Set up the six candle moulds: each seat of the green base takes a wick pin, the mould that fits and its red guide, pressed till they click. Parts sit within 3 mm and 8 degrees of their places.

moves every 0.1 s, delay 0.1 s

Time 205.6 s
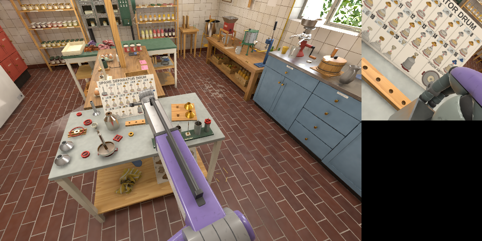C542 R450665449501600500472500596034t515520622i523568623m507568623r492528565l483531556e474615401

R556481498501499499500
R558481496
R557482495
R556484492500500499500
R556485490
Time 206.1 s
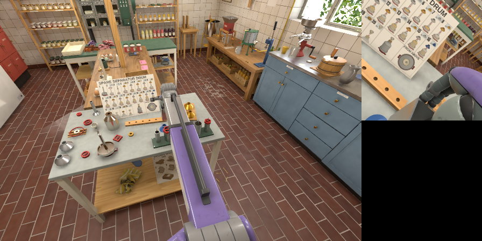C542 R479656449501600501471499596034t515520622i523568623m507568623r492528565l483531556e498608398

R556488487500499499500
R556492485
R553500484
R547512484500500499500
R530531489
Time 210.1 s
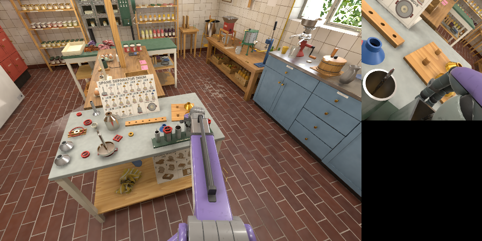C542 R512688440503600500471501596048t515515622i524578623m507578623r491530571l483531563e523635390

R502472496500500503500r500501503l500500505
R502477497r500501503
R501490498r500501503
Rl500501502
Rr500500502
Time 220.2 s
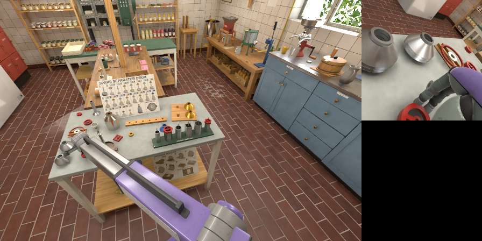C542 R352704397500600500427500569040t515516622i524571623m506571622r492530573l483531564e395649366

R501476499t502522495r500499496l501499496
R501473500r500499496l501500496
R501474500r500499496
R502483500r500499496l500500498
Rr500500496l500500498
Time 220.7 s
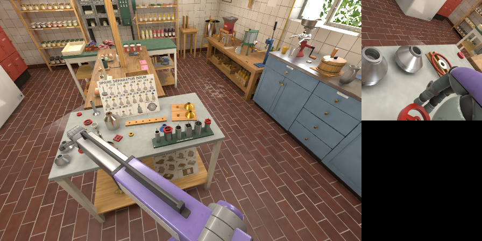C542 R352692397500600500427500569041t515516622i524572623m505571622r492529567l483530559e395639366

R501498500
Rr500500497
hold
R502491500
R502477500
R505461502
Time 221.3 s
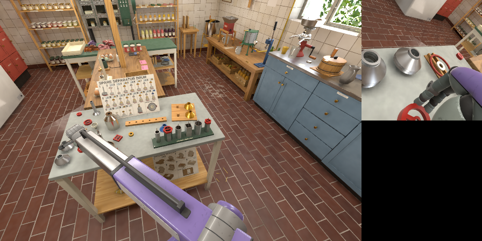C542 R352690397500600500427500569041t515516622i524572623m505571622r492529565l483530557e395636366

R508450504
R514446507500501500500
R519446510t501522495m501491497r499500498
R527450515500502500500t501525494i499486497m501489497
R534456519500502500500t502528493i498485497m500488496
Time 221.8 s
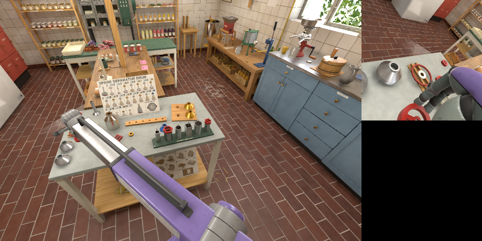C542 R358665401500600500428500570041t514516622i524572623m506571622r492529564l483530557e402614369

R540464521500503500500t503530491i498483496m500486495
R545471522500503500500
R548479523500503500500
R551485523500503500500m499486495
R553492522500504500500t504527493i498486497m499488496
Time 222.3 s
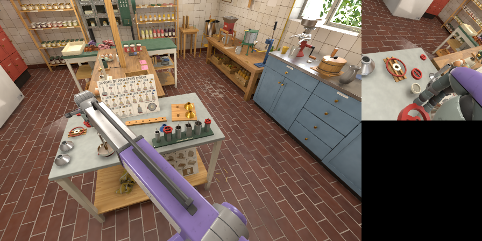C542 R379650412500600500432500573040t514516622i524571623m507571622r492528564l483530557e421603378

R555496521500504500500t503524494i498487497m499489496l501501500
R555500520500504500500t503521495i498488498m500490497
R555503519500504499500
R555506517500504499500m500491497
R555508516500504500500
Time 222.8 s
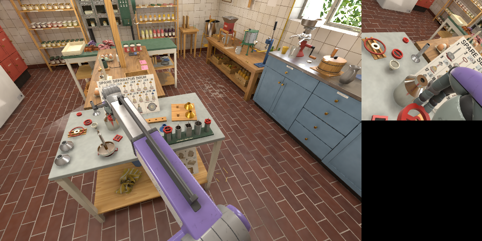C542 R407650423500600500437500578040t515516622i524572623m506571623r492529564l483531556e445604384

R555509514500503500500
R556510513500503500500i498487497m500490497
R556511512500504499500t502524494i498485497m500489496
R555511510500504499500t502527493i498484497m500487496
R555512509500504499500t503530491i498483496m500486495
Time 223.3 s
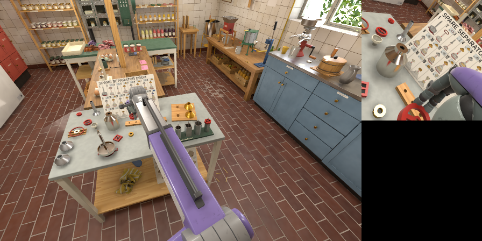C542 R435655431499600500442500582040t515516622i524572623m506571622r492529564l483531556e468609388

R556512507500504500500
R557512506500504500500
R556511505500504500500t503527493i498485497m500488496
R556511504500504499500t503530491i497483496m500486495
R557511502500504499500
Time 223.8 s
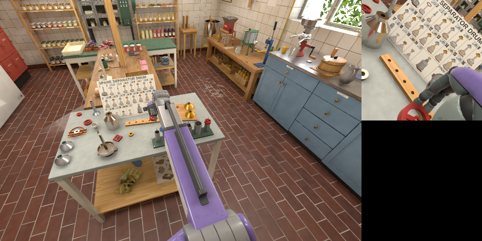C542 R463662435499600500448499585040t515516622i524571623m506571622r492529564l483531556e491614389

R557510501500504499500
R556509499500504500500t503527493i498485497m499488496
R551509498500504500500t503529492i498484497m499487496
R541509498500503499500t503530491i498483496m499486495
R526507498500502499500
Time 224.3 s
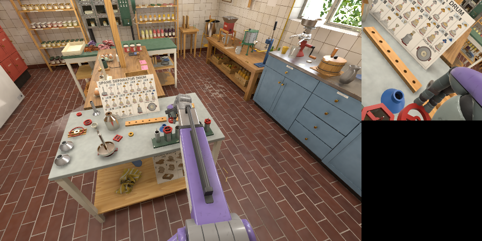C542 R491668435498600500454499589040t515516622i524572623m506571622r492529564l483531556e512619387

R511503499t503527492i498484496m500488496
Rt502521495i499488498m501491498
hold
Rm500491497
hold
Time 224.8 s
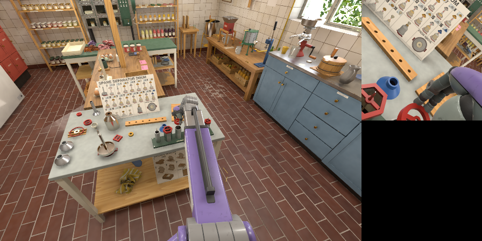C542 R496669435499600500455500589041t515516622i524572623m507572623r492529564l483531556e514620387

hold
R500500499
hold
R499500499
hold
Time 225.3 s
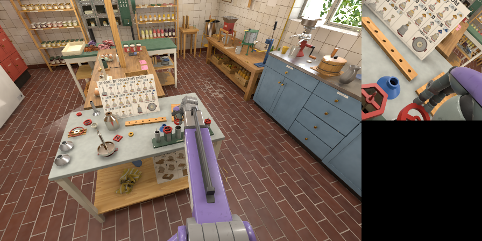C542 R495669435499600500455500589040t515516622i525572623m506571622r492529564l483531556e514620387

hold
hold
R501505500
R502510500501500499500
R502513499
R501514499
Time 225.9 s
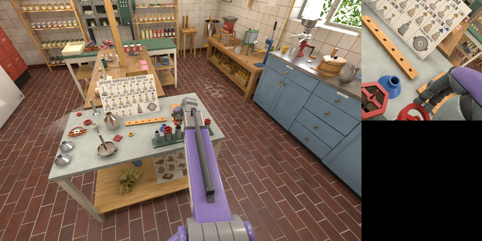C542 R496672435500600501455499589040t515516622i525572623m506571622r492529564l483531556e514623387

R500516499
R500518499
R500516500
R500513500
R500511499
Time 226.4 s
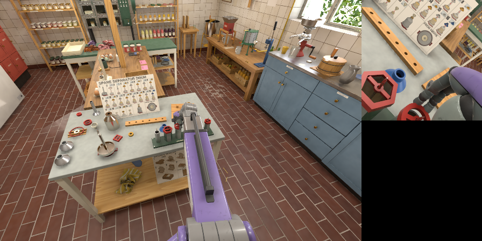C542 R496681435500600501455499589040t515516622i525572623m506571622r492529564l483531556e514630387

R500510499
R501508499t502523495i497486497m500490497
R501506500t502525494i497484497m500488497
R500501500t503528492i497483496m500486496
R500498499t503530492i498482496
